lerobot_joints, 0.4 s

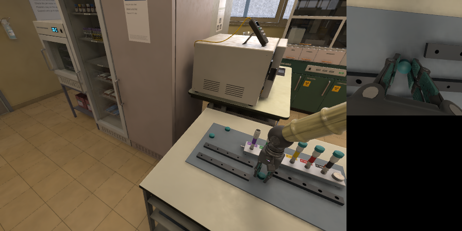R joints 135 33 11 115 -63 -36 78, 654 -338 28, 1 0 -100, 61 79 0, 30. Torso joints 655. Base. Camera 138 11 672, 82 11 -56, 13 -99 0
{"j1.pos": 135.1, "j2.pos": 33.5, "j3.pos": 11.2, "j4.pos": 114.9, "j5.pos": -62.7, "j6.pos": -36.0, "j7.pos": 78.0, "grip.pos": 27, "t1.pos": 654.6, "forward.pos": 0.0, "left.pos": 0.0, "turn_left.pos": 0.0}

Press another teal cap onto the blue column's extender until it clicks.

{"j1.pos": 137.5, "j2.pos": 34.2, "j3.pos": 11.4, "j4.pos": 115.3, "j5.pos": -61.4, "j6.pos": -38.1, "j7.pos": 76.9, "grip.pos": 17, "t1.pos": 654.8, "forward.pos": 0.0, "left.pos": 0.0, "turn_left.pos": 0.0}
